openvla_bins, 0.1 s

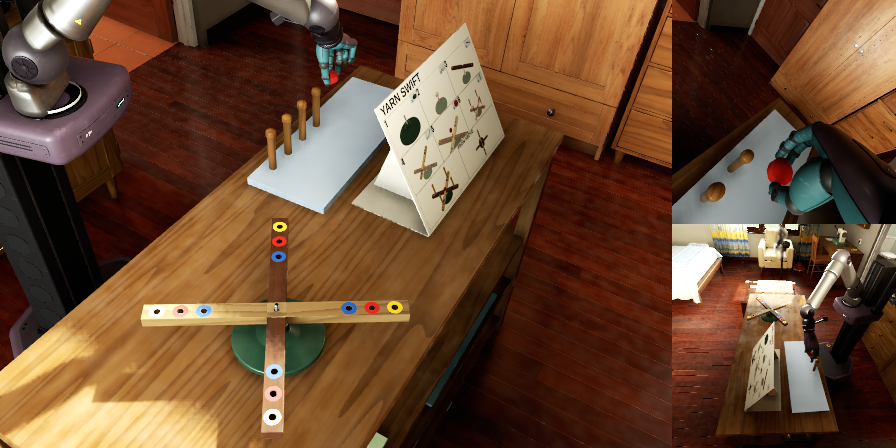R -13 -340 1502, -1 72 69, 32 -66 69, 29, tips 15 26 124, 24 69 125, 6 69 125, -10 42 56, -22 42 51. Camera 979, 2 -72 -69

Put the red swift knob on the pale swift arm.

126 142 114 128 128 128 36 128 128 128 128 127 128 128 128 128 128 128 128 128 128 128
